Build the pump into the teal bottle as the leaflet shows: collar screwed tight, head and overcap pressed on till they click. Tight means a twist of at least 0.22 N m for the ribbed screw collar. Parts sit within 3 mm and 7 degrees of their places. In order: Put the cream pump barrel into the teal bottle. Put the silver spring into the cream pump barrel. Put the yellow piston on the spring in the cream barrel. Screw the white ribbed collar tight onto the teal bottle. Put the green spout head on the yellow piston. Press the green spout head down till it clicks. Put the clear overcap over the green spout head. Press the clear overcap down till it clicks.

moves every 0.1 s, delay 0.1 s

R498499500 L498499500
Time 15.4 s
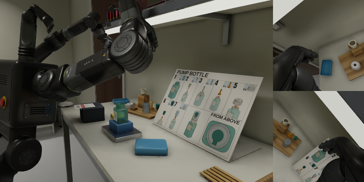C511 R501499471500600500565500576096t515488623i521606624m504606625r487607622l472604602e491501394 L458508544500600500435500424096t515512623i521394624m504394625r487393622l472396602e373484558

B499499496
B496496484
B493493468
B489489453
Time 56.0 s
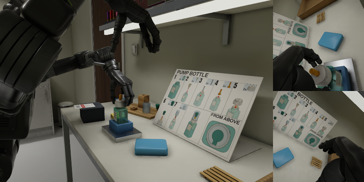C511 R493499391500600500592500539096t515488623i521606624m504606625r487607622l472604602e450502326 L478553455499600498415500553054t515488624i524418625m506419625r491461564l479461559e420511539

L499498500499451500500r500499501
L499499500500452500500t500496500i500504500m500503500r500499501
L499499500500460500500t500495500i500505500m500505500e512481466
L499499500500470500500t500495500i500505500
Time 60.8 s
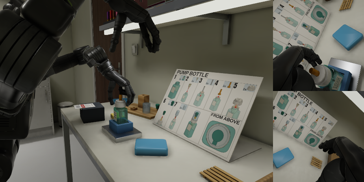C511 R493499391500600500592500539096t515488623i521606624m504606625r487607622l472604602e450501326 L478554455500600498401500512055t515489624i524419625m507418625r490459566l479461559e421505535

L499498500500464500500m500505500
L499498500500477500500t500495500i500505500m500505500
L498499501500489500500t500496500i500505500m500505500
L498499501t500496500i500505500m500505500
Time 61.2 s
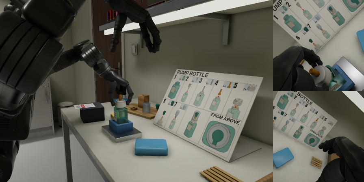C511 R493499391500600500592500539096t515488623i521606624m504606625r487607622l472604602e450502326 L478554455501600498406500467044t515483625i524425625m506424626r490459566l479461559e426498523

Lt500499500i500501500m500501500
Lt501491499i499503500m500503499r500500499l500500499
L499499500500508500500t501483497i499507499m500507498r500500497l500500497e498500504
L499499500500519500500t501479496i499509498m499509497
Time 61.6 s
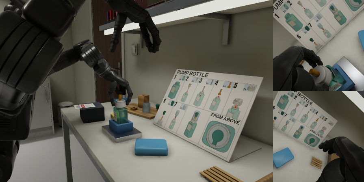C511 R493499391500600500592500539096t515488623i521606624m504606625r487607622l472604602e450502326 L478554455501600498405500468042t515482625i524426626m507425626r490459565l479461559e426498523

L498499501500532500500t501481496i499510498r500500497l501499497
L498500502500542500500t501479496i499512498m500512497r500500497e489519531
L499499501499547500500l501499498
L499499500499548500500m500511497r500500497l500500498
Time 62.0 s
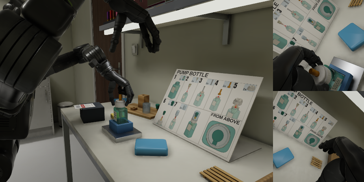C511 R493499391500600500592500539096t515488623i521606624m504606625r487607622l472604602e450501326 L478554455499600498403500525040t516481625i524426626m506426625r490459561l479460555e421505535

L498499500499548500500
L498499501500547500500t500479495r500499497l500500498
L499499501500547500500
L499499501500548500500
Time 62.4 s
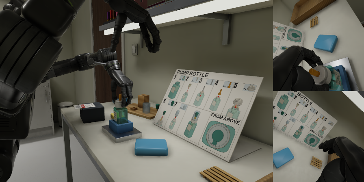C511 R493499391500600500592500539096t515488623i521606624m504606625r487607622l472604602e450502326 L478554455497600499434499575040t516481625i524427626m506426625r490459558l479460553e421514540

L499500501500549499500r500499498l500499499
L499500501500551499500
L499500500500550500500
L499499500500542500500
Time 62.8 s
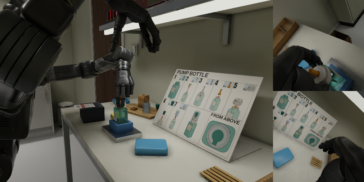C511 R493499391500600500592500539096t515488623i521606624m504606625r487607622l472604602e450501326 L478554455497600500500500600040t516481625i524426626m506426625r490458556l478459551e428525533

L499499500500530500500t499485497i499508498m500508498r500499500
L498499501500517499500t500496500i500502500m500502500r500499500
L498499501500507499500t500501500i500499500m500499500r500501500
L499499501500501500500t500501500i500498500m500499500r500501500
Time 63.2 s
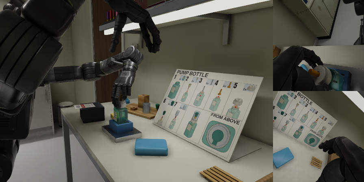C511 R493499391500600500592500539096t515488623i521606624m504606625r487607622l472604602e450501326 L478554455497600501537500593042t516483625i524426626m506426626r490457556l478459551e434527522

L499499501500496500500t500501500i500498500m500498500
L499499501500486500500t500502500i500498500m500498500e495497512
L499499501500475500500t500505500i500494500m500494500r500500502l500501501
L498499501501463500500r500500504
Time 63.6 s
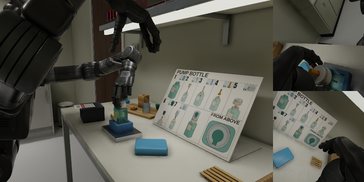C511 R493499391500600500592500539096t515488623i521606624m504606625r487607622l472604602e450502326 L478554455497600500519500598048t516486625i524422626m506422626r491458557l478459552e431526527

L498499501500454499500t499503500r500501503l500501505
L498498500500451499500r500501506e478483530
L498498500499451500500i499500500
L498498500499453500500r499501504l500500502
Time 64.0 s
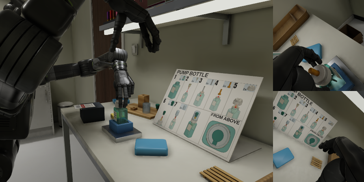C511 R492498391500600500592500539096t515488623i521606624m504606625r487607622l472604602e450501326 L478554455498600500460499592055t515489625i524418626m506418626r491459562l478460556e425523537

L499499500499453500500r499500502
L499499500500453500500r500500502l500500502
L499499500500453500500e501468486
L499499500500452500500l501500501
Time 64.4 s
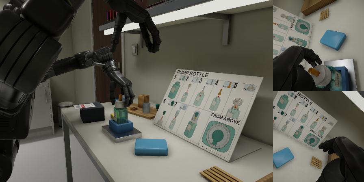C511 R493499391500600500592500539096t515488623i521606624m504606625r487607622l472604602e450502326 L478554455498600498411499546055t515489625i523418626m506418626r490460566l478460558e421511539

L499498500500450500500m500501500l501501501
L499499500500455499500t500496500i500505500m500506500e512478467
L499498500500464499500
L499499500500477500500t500495500i500505500m501506500
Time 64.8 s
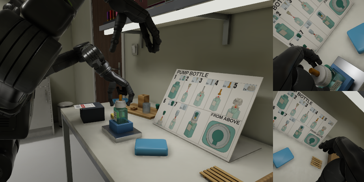C511 R493499391500600500592500539096t515488623i521606624m504606625r487607622l472604602e450501326 L478554455501600498403501477048t515486625i523422626m506423626r490460566l479461559e425499525

L499499500500489500500t500495500i500506500m501506500
L498499501i500506500m500506500
Lt500500499i500506499m500501499
Lt500495499i500503499m500504498
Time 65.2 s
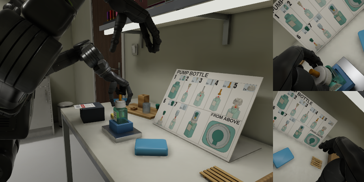C511 R493499391500600500592500539096t515488623i521606624m504606625r487607622l472604602e450501326 L478554455502600498406501467042t515484625i524427626m506427626r490460566l479461559e426498523

Lt500486498i500505499m500507498r500500497l500499498
L498499500500503500500t501479496i499508498m499510497l501500497
L499499500500513500500t501478496i499509498m499510497r500500497l501500497
L499499501500525501500i499511498m500512497r500500497l501500498
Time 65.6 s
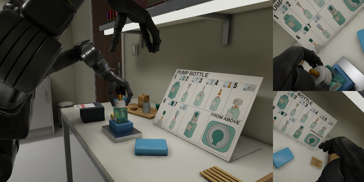C511 R493499391500600500592500539096t515488623i521606624m504606625r487607622l472604602e450501326 L478554455501600498404501471040t516482624i524428625m506427625r490460564l479461557e426498523

L498499501499537501500r500500497l500500498e489515529
L498499501499546500500r500500497l500500498
L498499501499549500500r500500497l500500498
L498499501499548500500
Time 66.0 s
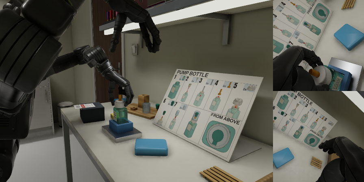C511 R493499391500600500592500539096t515488623i521606624m504606625r487607622l472604602e450501326 L478554455499600498404500526039t516482624i524428625m507427626r491460560l479461554e422504534

L499499500499547500500r500499497l500499498
L499499500499546500500
L499500501499547500500
L499500501500548500500r499499499l500499499
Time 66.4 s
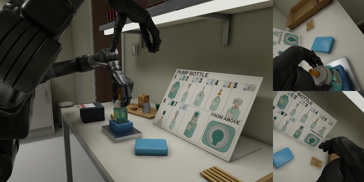C511 R493499391500600500592500539096t515488623i521606624m504606625r487607622l472604602e450501326 L478554455497600498449500586039t516482624i524428625m507428626r491459557l479460552e422520539

L499500501500549499500
L499499501500550499500
L499499501500545500500r500498499l500499499
L499499500500537500500t500480496i498510498m500511497r500499499
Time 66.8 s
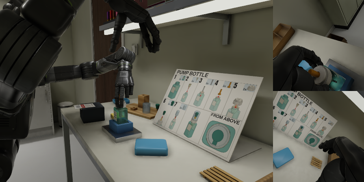C511 R493499391500600500592500539096t515488623i521606624m504606625r487607622l472604602e450501326 L478554455497600499508501600039t516482624i524428625m507428626r490458557l478459551e429526531

L498499500500524500500t500490499i499505499m500505499
L498499501500511499500t500501500i501500500m500499500r500501501l500501501
Li500499500r500501501
Lt500501500i500498500m500498500
